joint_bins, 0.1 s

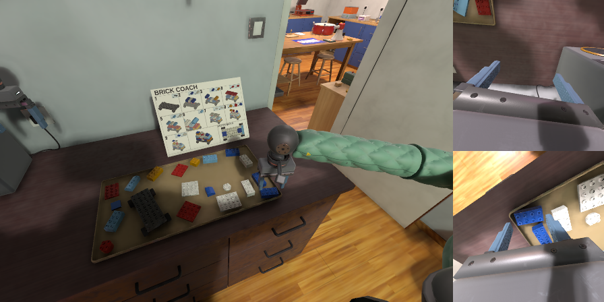R joints 55 64 -66 135 -107 94 -107, 530 -265 60, 0 0 -100, 10 99 0, 69. L joints 80 66 -67 96 -93 104 -151, 775 520 261, 0 0 -100, 0 100 0, 110. Torso joints 640. Camera 143 -16 606, 73 -16 -66, -21 -98 0

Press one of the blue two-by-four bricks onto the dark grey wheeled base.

128 128 128 128 128 128 128 160 128 128 128 128 128 128 128 255 128
